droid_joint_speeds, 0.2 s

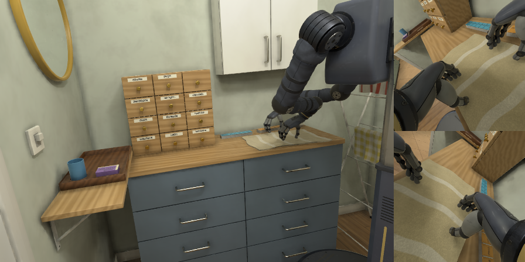R joints 33 11 -13 55 54 -76 -67, 576 -151 0, -11 7 -99, 38 92 2, 60, tips 15 9 125, 21 85 126, 4 85 125, -12 85 122, -27 87 109. L joints 38 -8 -89 73 4 -105 138, 425 -89 1, 18 -10 -98, -60 -80 -3, 60, tips 15 -9 124, 21 -84 126, 4 -84 125, -12 -85 122, -28 -87 109. Torso joints 882. Base. Camera -419 1021 419, 83 -50 -25, -54 -84 -9

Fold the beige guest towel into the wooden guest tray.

[0.03, -0.04, 0.00, -0.27, 0.02, 0.15, -0.19, 0.37, 0.000, 0.000, 0.000, 0.000, 0.000, 0.000, 0.000, 0.000, 0.000, 0.000, 0.000, 0.000, 0.000, 0.000, 0.000, -0.08, -0.05, -0.03, -0.24, -0.06, 0.20, 0.04, 0.37, 0.000, 0.000, 0.000, 0.000, 0.000, 0.000, 0.000, 0.000, 0.000, 0.000, 0.000, 0.000, 0.000, 0.000, 0.000, 0.000, 0.000, 0.000, 0.00]
